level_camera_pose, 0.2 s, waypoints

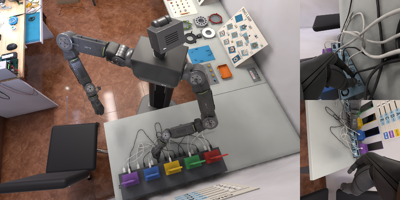R -365 1137 373, -28 90 -32, 74 0 -67, 15, tips 13 20 105, 13 59 105, 6 37 62, -8 34 55, -18 33 50. L 41 1282 81, 19 67 -72, 97 0 25, 0, tips 13 -31 104, 14 -46 106, 5 -37 56, -8 -35 49, -18 -34 45. Base. Camera 2103, -1 93 38, 100 1 0
R409784343472590468574500433015t500500500i500500500m500500500r500500500l500500500 L510820270519567428597500525000t500500500i500500500m500500500r500500500l500500500 B500500500

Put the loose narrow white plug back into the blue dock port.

R409784343471590468574500433015m500500499l500500499 L510819273519567428597500525000t500495499i500504499
